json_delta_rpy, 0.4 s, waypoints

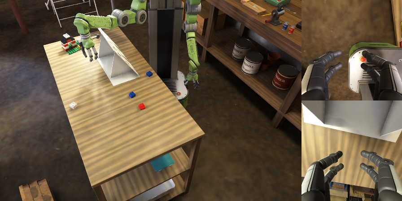R 435 -539 934, -1 0 -100, 78 62 -1, 44, tips 18 -30 147, 18 30 146, -18 30 146, -18 -30 146. L 249 206 442, 0 0 -100, 0 -100 0, 49, tips 18 33 146, 18 -33 146, -18 -33 146, -18 33 146. Base. Camera 1724 -184 1865, -68 2 -73, 4 100 -2

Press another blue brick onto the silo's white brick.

{"right": {"position": {"x": 131.8, "y": 65.2, "z": -9.3}, "rotation": {"roll": -0.1, "pitch": -0.5, "yaw": -0.2}, "thumb": {"thumb_x": 0.0, "thumb_y": 0.0, "thumb_z": 0.1}, "index": {"index_x": 0.0, "index_y": 0.0, "index_z": -0.1}, "middle": {"middle_x": 0.0, "middle_y": 0.3, "middle_z": 0.1}, "ring": {"ring_x": 0.0, "ring_y": -0.1, "ring_z": -0.1}}, "left": {"position": {"x": 0.1, "y": 0.0, "z": 0.0}, "rotation": {"roll": 0.0, "pitch": -0.1, "yaw": 0.0}, "thumb": {"thumb_x": 0.0, "thumb_y": 0.2, "thumb_z": 0.0}, "index": {"index_x": 0.0, "index_y": -0.6, "index_z": -0.2}, "middle": {"middle_x": 0.0, "middle_y": -0.7, "middle_z": -0.2}, "ring": {"ring_x": 0.0, "ring_y": 0.7, "ring_z": -0.2}}}
